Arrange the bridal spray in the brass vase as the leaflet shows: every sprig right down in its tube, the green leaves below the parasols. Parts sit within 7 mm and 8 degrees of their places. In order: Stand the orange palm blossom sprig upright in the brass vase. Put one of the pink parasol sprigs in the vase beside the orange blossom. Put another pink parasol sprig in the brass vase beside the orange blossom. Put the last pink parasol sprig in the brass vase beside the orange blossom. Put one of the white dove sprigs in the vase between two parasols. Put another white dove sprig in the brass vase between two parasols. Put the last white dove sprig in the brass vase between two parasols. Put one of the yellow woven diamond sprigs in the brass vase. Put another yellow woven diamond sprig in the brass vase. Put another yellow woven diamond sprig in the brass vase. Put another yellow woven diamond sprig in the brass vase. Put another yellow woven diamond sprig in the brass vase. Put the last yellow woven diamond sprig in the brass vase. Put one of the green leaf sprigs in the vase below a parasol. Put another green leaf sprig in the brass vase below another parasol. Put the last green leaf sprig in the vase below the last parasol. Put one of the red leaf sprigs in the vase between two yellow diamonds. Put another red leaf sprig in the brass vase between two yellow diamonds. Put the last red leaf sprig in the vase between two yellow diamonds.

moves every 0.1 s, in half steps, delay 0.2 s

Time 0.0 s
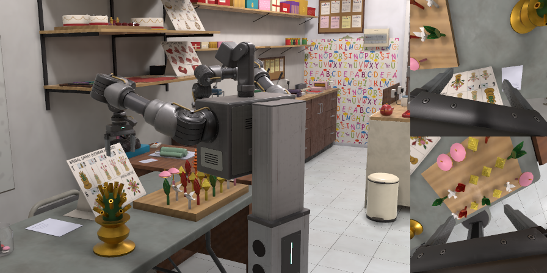C511 R496607821500600500576500565110e555531830 L407615768500600500424500435110e407539708

hold
R500496500 L500496500
R500488500e500488500 L500488500e500488500
R500476500e500476500 L500476500e500476500
R502466499e500466500 L502466499e500466500
R502456499e502460499 L500456497e500460500
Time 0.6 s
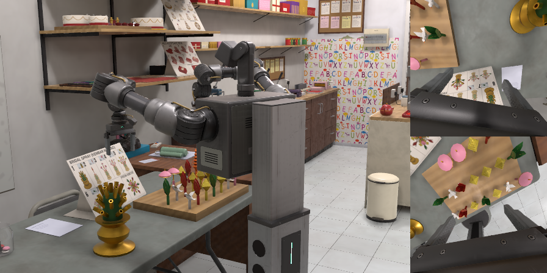C511 R496605821500600500576500565110e555530830 L407613768500600500424500435110e407538708

R502450499e502454499 L500450500e502454499
R500452500e502454499 L500450500e500454500
R500452500e500454500 L500452500e500454500
R500456500e500456500 L500456500e500456500
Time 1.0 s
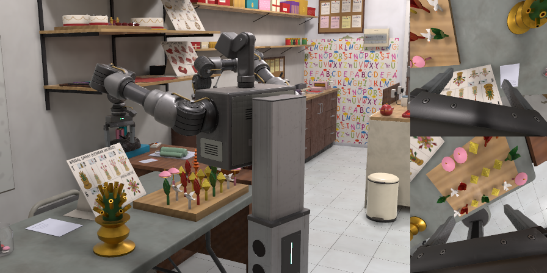C511 R496596821500600500576500565110e556522830 L407604768500600500424500435110e408529708

R500458500e500458500 L500458500e500458500
R500458500e500458500 L500458500e500458500
R500456500e500456500 L500456500e500456500
R500454500e500456500 L502456499e500456500
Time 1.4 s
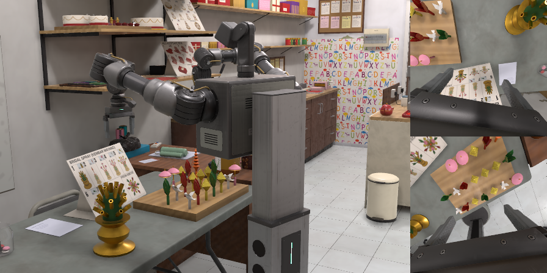C511 R496586821500600500576500565110e556512830 L407594768500600500424500435110e408520708

R500460500e500460500 L502460499e500458500
R500460500e500460500 L500460500e500460500
R500458500e500458500 L500458500e500460500
R500458500e500458500 L500460500e500460500
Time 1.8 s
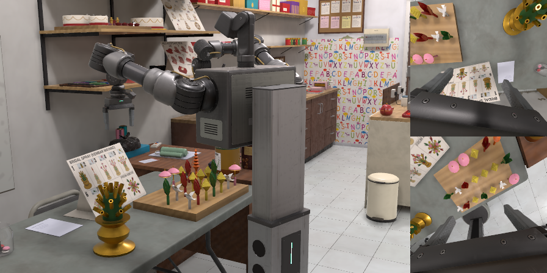C511 R496577821500600500576500565110e556503830 L407585768500600500424500435110e408511708

R502460499e500460500 L500462500e500460500
R502462499e500462500 L500460500e500460500
R500460500e500460500 L502458499e500460500
R500460500e500460500 L502460499e500460500
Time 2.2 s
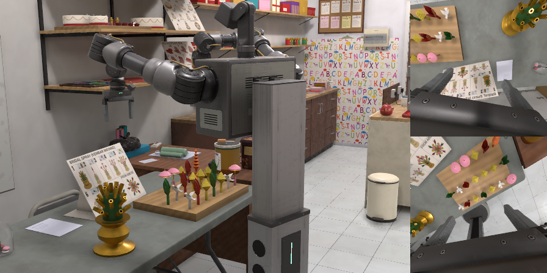C511 R496569821500600500576500565110e556495830 L407577768500600500424500435110e408502708

R500462500e498462501 L500464500e500462500
R500472500e500466503 L500470500e498466501
R500482500e500478503 L500482500e497478500
hold
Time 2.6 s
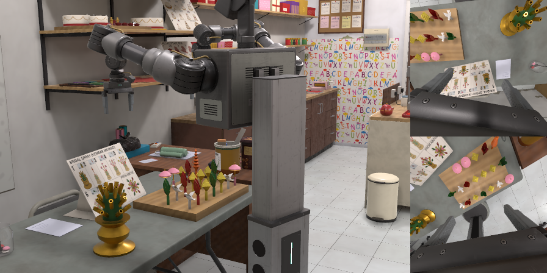C511 R496561821500600500576500565110e555486830 L407568768500600500424500435110e408494708

hold
hold
hold
hold
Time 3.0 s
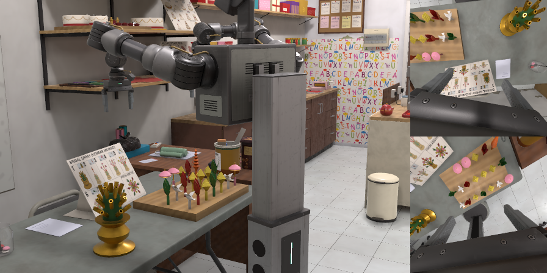C511 R496560821500600500576500565110e555484830 L407567768500600500424500435110e407491708

R506480508503492498500e504474489
R513464520505484496500e508450478
R521460537508478491500e509436470
R531468549510472487500e507438467
R535482557510466487500e505446468
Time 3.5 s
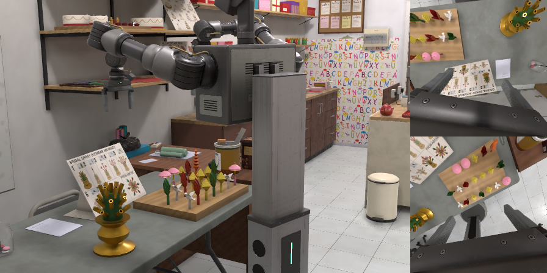C511 R497556823501600502572498569110e556479828 L407567768500600500424500435110e407491708

R535498557511464488500e509458473 L499502498
R535514554511464491500e514478489 L494510487500506500500e492498483
R537524550512464496500e525496506 L486522470502512499487e484492464
R538530541512464498500 L476538447504518499500e474488439
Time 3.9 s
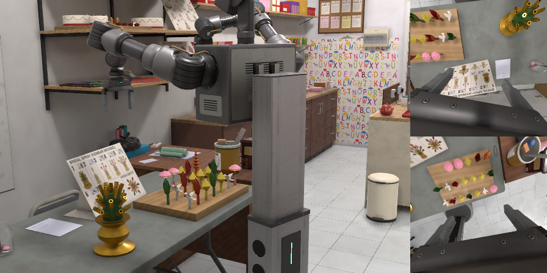C511 R504552834509599510553487584110e558468822 L407567768500600500424500435110e407491708

R539532536511464501500 L468552431506522498462e470492427
R541536532512464503500 L465556421506524498500e466506419
R542538530512466506500 L462556417506524498467e464524416
R541538526512468506500e568532530 L460554417507524499500e465532411
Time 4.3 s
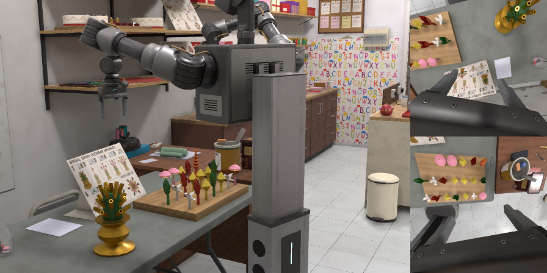C511 R512558844506598520529479593110e565468824 L402575758501600502417502445083e402489697

R537532521512472506500e566540532 L459552420507526499493e470532411
R532526515510476503500 L458552416507528499500e473544409
R522516508507482502500 L458550416506528501500e478548408
R511508501 L457548411506528501500
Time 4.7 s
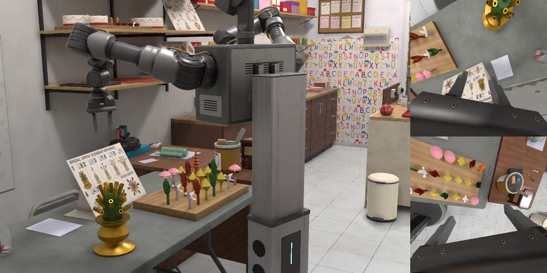C511 R520566849497596529507471595110e578475830 L393587741503600507408505461049e395495679

L456546410506528501500e491544412
R500500500502500499500 L453544409504530502500e496546411
L455544411502530503500
R500500500500500500500 L459542413502530503500
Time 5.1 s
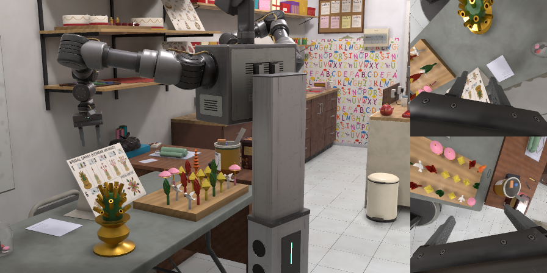C511 R524568850494595532500468595110e583477832 L385597723504599511402506481049e392505660

L459542413501532504500e508536430
L457542411498532504500
L458544408497530505500
L458546408497530505500e511528456
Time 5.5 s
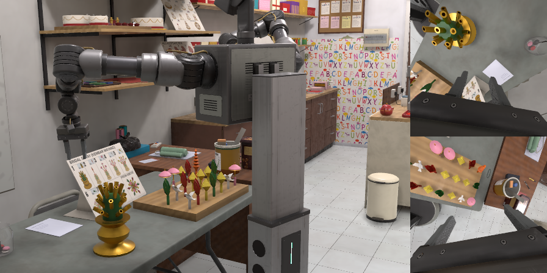C511 R523568850494595532500468595110e582477832 L375606704505599512400504504049e392513644

L460548412495528507500e510528461
L461552413492528506500e507530474
R501500502 L461554416492528506500e505530481
L465554423492524506500
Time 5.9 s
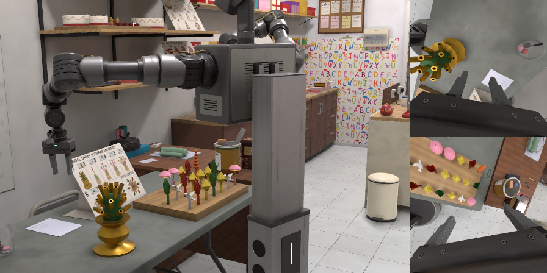C511 R523568850494595532500468595110e582477832 L366616685504600508403501525049e394519635

L469550432491520505500
L476544447492518503500
L485532468497514502500
L493518485498508501500
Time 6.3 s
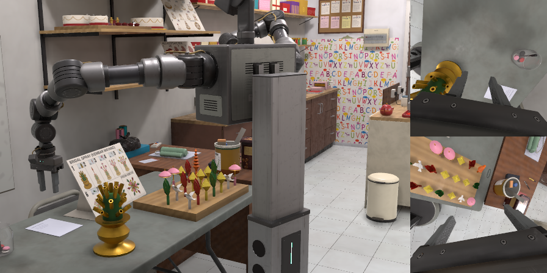C511 R523568850494595532500468595110e582477832 L358628669501600502409500542049e395524632

L498504494
hold
hold
hold
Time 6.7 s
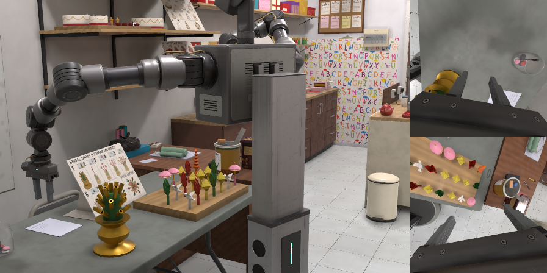C511 R523568850494595532500468595110e582477832 L356632664500600500413500549049e395526633

L500500500 B500500498
B500500493
B500500484
B500500475
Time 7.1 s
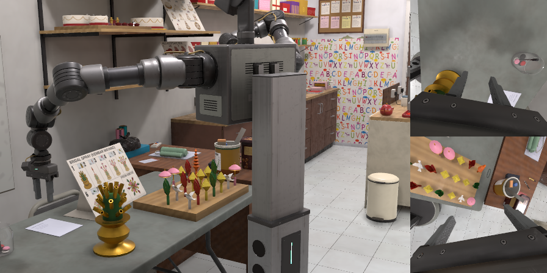C511 R524568850494595532500468595110e583477832 L356632665500600500413500549049e395526633

R504500502 L501498504 B500500468
B500500461
R504500502 L502498503 B500500454
L501500502500502500500 B500500446
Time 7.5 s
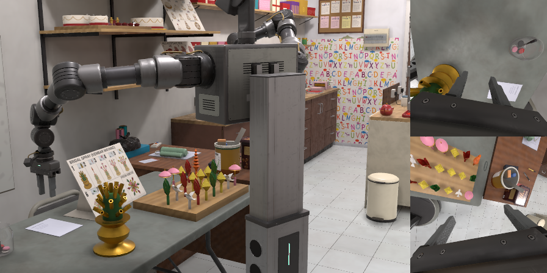C511 R537568851497595532508468594110e592477829 L354632681500600500417500556049e391526644

B500500440
B500500436
B500500431
R503500500 B500500427
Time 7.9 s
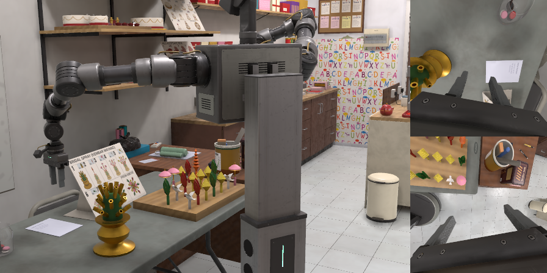C511 R565568851502595533524468592110e614477819 L355632714500600500428500570049e385526670

L501498502 B500500424
B500500422
B500500418
R502500499 B500500419
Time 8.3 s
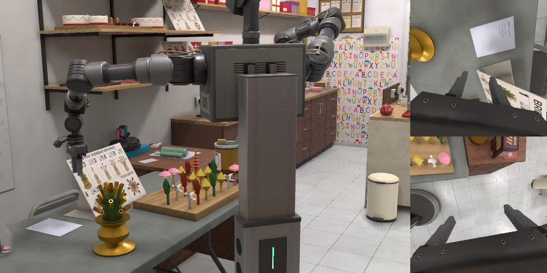C511 R600568842509595531544468584110e640477801 L365632757500600500446500584049e385526706

B500500420
B500500419
B500500422
B500500424
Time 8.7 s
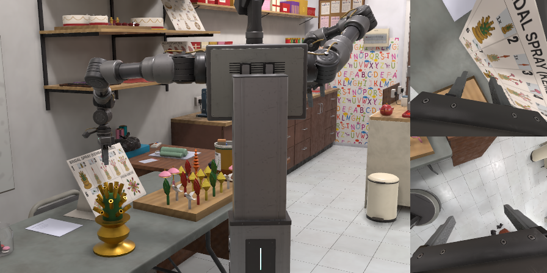C511 R636568824517595528564468570110e665477774 L387632800500600500469500595049e393526746

B500500428
B500500433
L499500498 B500500437
B500500442
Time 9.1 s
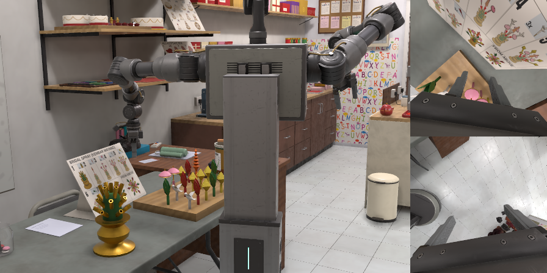C511 R664568800523595523578468554110e681477744 L416632833500600500491500600049e410526780

B500500447
L499500498 B500500455
R498500501 B500500462
B500500471
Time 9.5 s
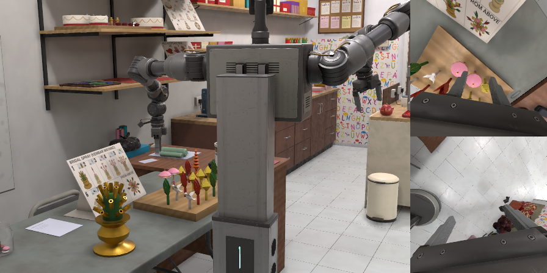C511 R681568778526595519586468540110e688477719 L442632853500600500508500600049e428526803

R496498501 L497500500 B500500479
R496498501 L496500498 B500500486
R497498502 L496500498 B501500494
B508500499
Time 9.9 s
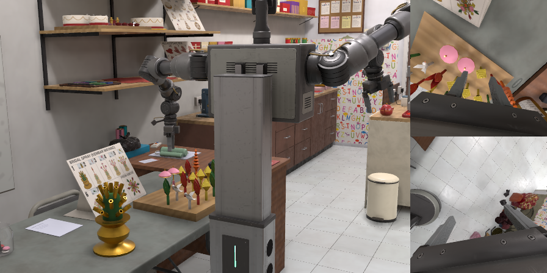C511 R687568766528595517589468532110e690477705 L456632861500600500517500599049e439526813

B522500500
L504502505500498500500 B537500500
B547500500
L507506512498500501500 B550500500
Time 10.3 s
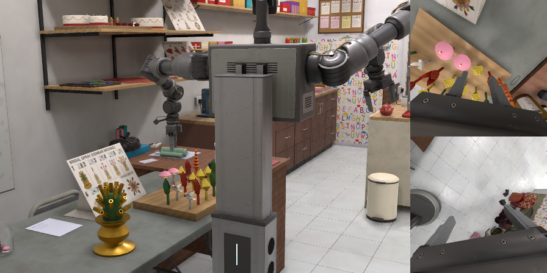C511 R689567770529594517589467532110e692477708 L459631866500600501517499599049e442526818

B545500500
B535500501
B520500501
B506500496
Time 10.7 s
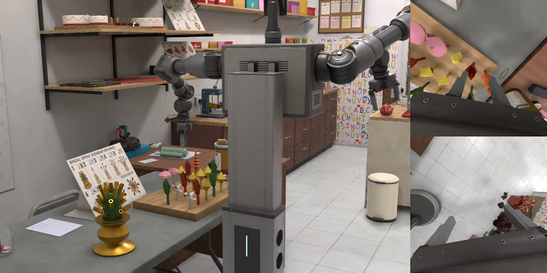C511 R702569791528595516589469532110e702477726 L471633887499600499517501599049e453526836

L493494485 B499500484
B499500474
R505502496 L506498501 B500500475
B500500487
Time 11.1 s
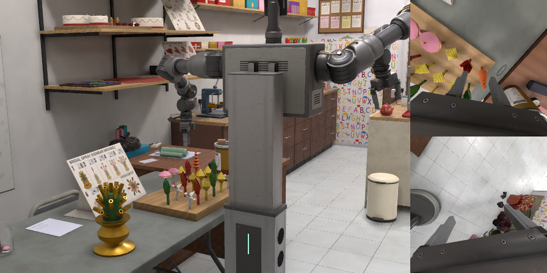C511 R703567787529594516590468529110e705477727 L475632889500600500520500598049e457526842

R506506511 L503504508
hold
hold
hold
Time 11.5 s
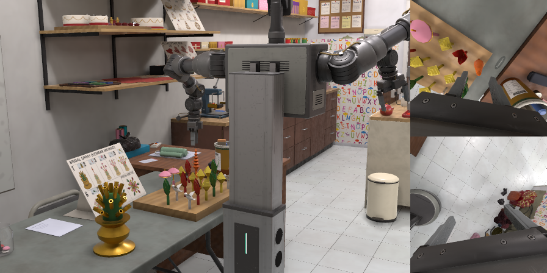C511 R708569783529595514591468526110e705477720 L484632894499600500523500597049e463526847

hold
hold
hold
hold
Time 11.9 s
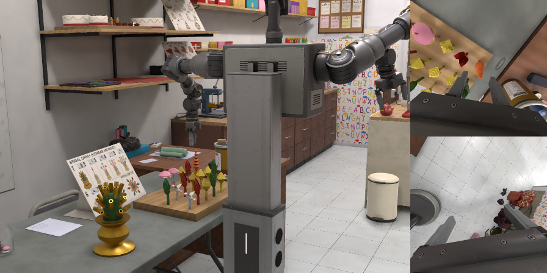C511 R707568782529594515591468526110e705477721 L482632893500600500523500597049e463526847

hold
hold
L507524499
L517552502500502500500
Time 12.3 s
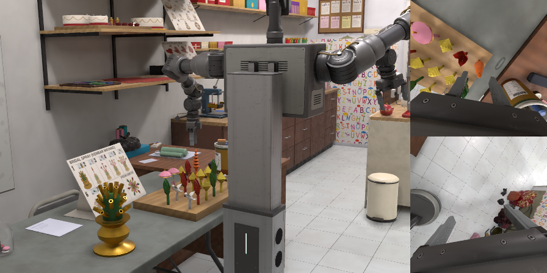C511 R707568782529595515591468526110e705477721 L482632893500600500523500597049e463526847

L518578503
L514590504
L507578502
L502558499502500499500
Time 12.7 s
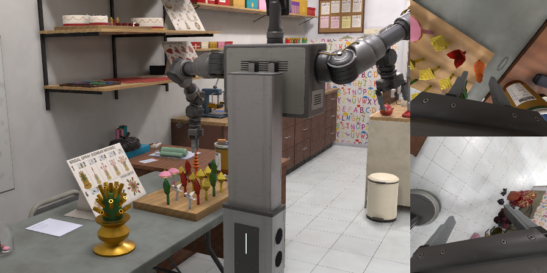C511 R707568782529595515591468526110e705477720 L485644893500600500524500597049e468531850

L500540497
L500528497
L500514500
hold
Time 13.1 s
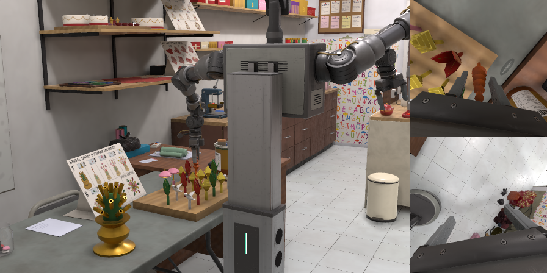C511 R707568782529595515591468526110e705477721 L486656893500600500524500597049e474541851

hold
L500500500500502500460
L499500498500500500460
L500498500500500500460
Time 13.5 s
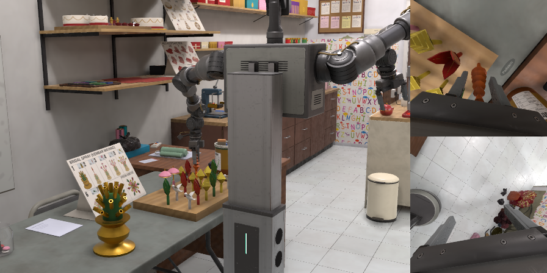C511 R707568783529595515591468526110e705477721 L486658894500600500524500597049e475542851

L500498500500500500467
hold
hold
hold
hold
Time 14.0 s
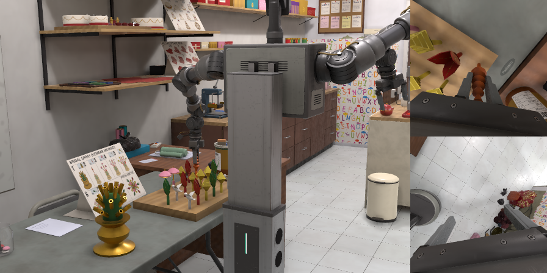C511 R707568782529595515591468526110e705477721 L486657894500600500524500597028e475542851

L500484500
L500464500
L502440499
L503422498
L508404494
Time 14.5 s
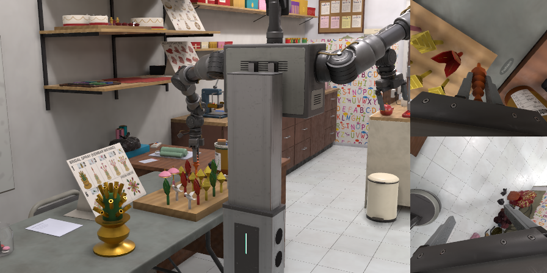C511 R707568783529595515591468526110e705477721 L486654894500600500524500597028e473539851

L516394488498498501500
L527392479
L536398471497498502500
L545404467495498504500
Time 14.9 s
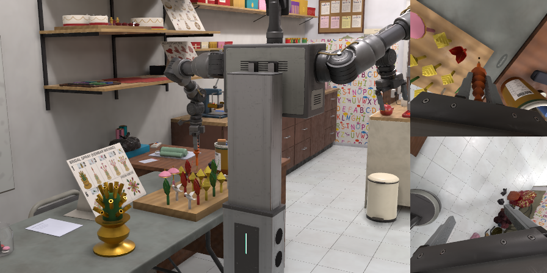C511 R707568782529595515591468526110e705477721 L487635892500600501524499597028e465529848

L551408465497498505500e496462498
L559412461e504464502
L562414459497498502500e516462508
L565418456497496502500e526452513
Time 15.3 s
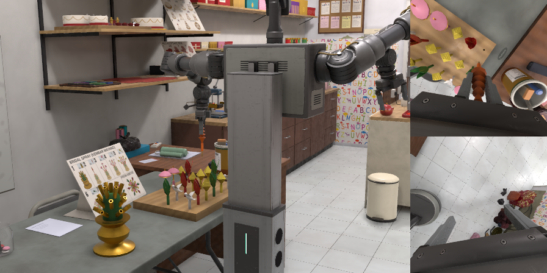C511 R707568782529595515591468526110e705477721 L496614886498600499523501597028e460520845

L566420455497496502500e532438515
L569422455497496502500e538434516
L569424455497496502500e542434515
L568430456497496502500e550434514
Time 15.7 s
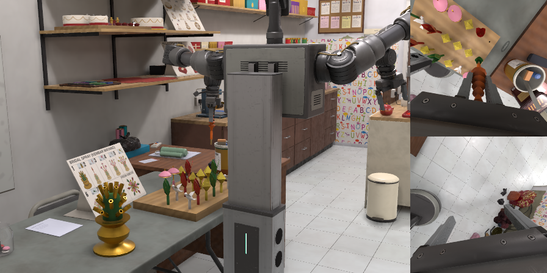C511 R707568782529595515591468526110e705477720 L509597877496600499521502598028e464510847

L563436460497496502500e547438511
L553448468e541444506
L541460475498498501500e534450501
L524478486e518472501
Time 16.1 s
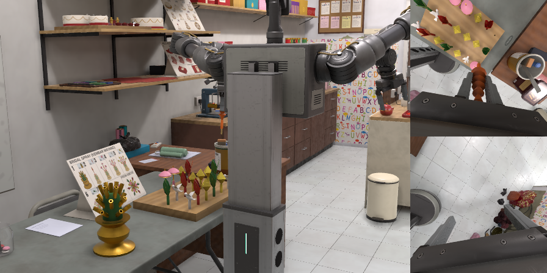C511 R707568782529595515591468526110e705477721 L523582868494600498518503598028e472497849

L508492494499498498500e507490499
hold
hold
hold
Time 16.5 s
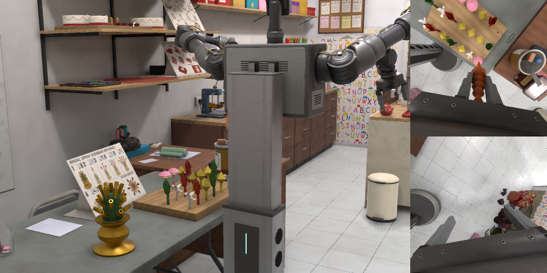C511 R707568782529595515591468526110e705477721 L529576864494600497517504599028e477490849

B500500504
B500500514
L500500500 B500500522
B500500518
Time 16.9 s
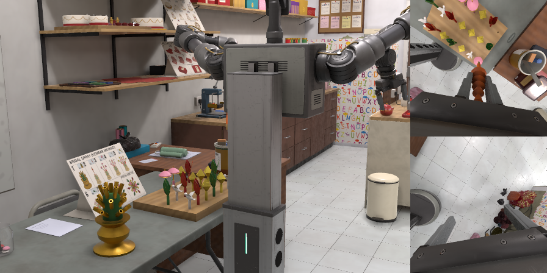C511 R707568783529595515591468526110e705477721 L528576864495600497516504599028e476490849

B497500508
B486500501
B470500499
B457500499
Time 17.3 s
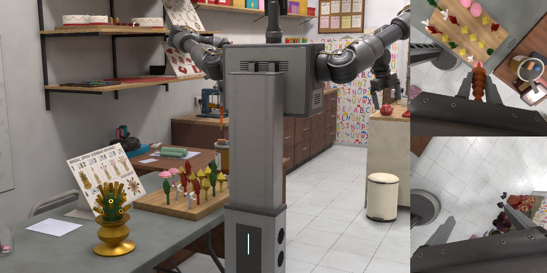C511 R703568790528595516590468531110e704477728 L520577863495600496511504599028e470490844

B451500500
B451500500
B458500500
B470500500
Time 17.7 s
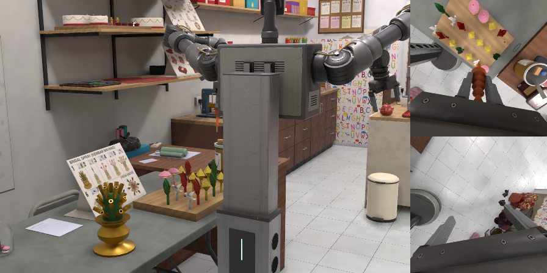C511 R696569775528595516590468531110e696477713 L513577848494600496511504599028e461490830

B487500501
B498500503
B501500509
B501500516
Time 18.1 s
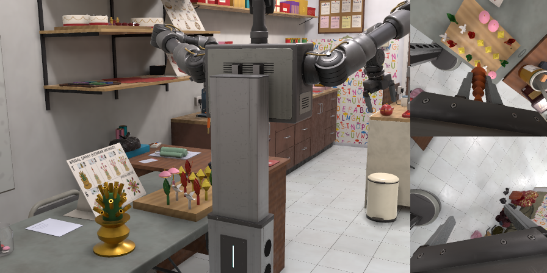C511 R686567762529594517589467530110e689477702 L504576835495600497511503599028e454490818

B500500523
R489492493 L488496492 B500500530
B500500537
B500500543
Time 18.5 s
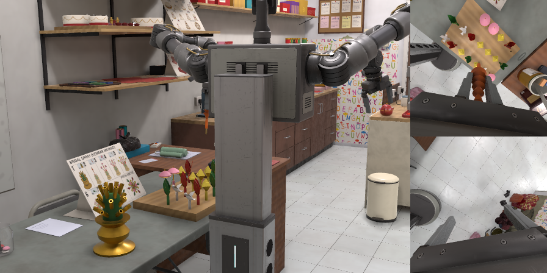C511 R685569770527595517588468535110e689477708 L500576835495600496507504600028e449490815

R503504508 B500500548
B500500553
L498500497 B500500559
B500500563
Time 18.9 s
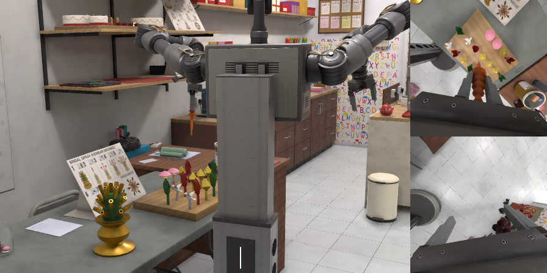C511 R674568787525595521583468545110e685477726 L481576828495600496494504600028e434490801

B500500567
B500500573
R500502503 B500500576
B500500578
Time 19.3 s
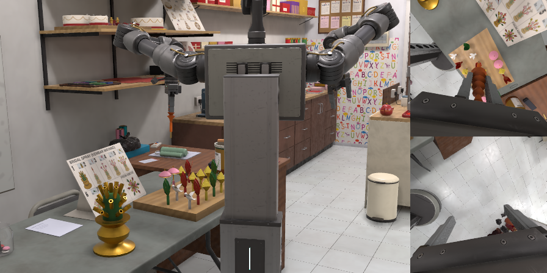C511 R652568810521595525573468561110e676477753 L456576812496600495475504597028e415490778

L499498498 B500500580
B500500581
B500500582
B500500584
